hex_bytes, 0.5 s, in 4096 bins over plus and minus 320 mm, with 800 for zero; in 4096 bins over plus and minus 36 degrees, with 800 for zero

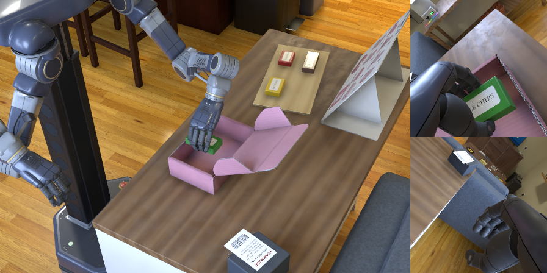R -425 1126 1022, 16 98 -7, 89 -17 -43, 29, tips 15 25 124, 21 69 125, 4 69 125, -13 70 122, -27 72 109. L -58 1215 1307, 0 100 1, 55 -1 83, 49, tips 16 -13 124, 21 -77 125, 4 -78 125, -12 -78 122, -28 -90 109. Base. Camera 1320, -3 68 74, 100 4 0

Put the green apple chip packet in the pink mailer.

8038007FF800800800B238008008008008008008008008008008008008008008007B579B9C7809800819A40800800800800800800800800800800800800800800800800800800
